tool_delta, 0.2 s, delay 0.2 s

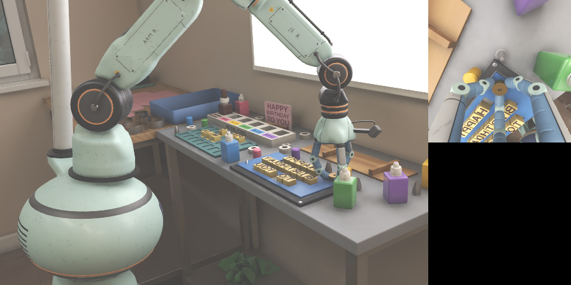R 250 440 1005, 0 100 0, -82 0 -57, 22, tips 0 -19 146, 17 9 146, -17 10 146. Base. Camera 471, -3 31 95, 100 9 0

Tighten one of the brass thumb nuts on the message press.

R500500500500501510508t500496500i503501500m497501500 B500500500
